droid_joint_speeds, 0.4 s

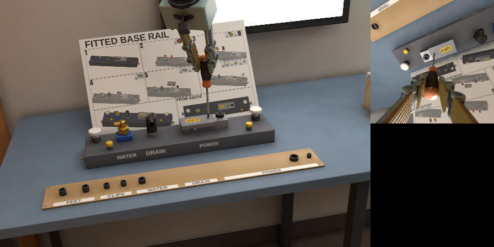R joints 57 36 99 -42 39 96, 373 -800 261, -24 -41 -88, 86 -52 1, 31. Torso joints 152. Base. Camera 604 395 677, -12 -89 -45, -98 17 -6

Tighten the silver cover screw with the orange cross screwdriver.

[-0.04, 0.13, -0.30, 0.22, 0.46, 0.38, 0.88, 0.000, 0.000, 0.000, 0.000]
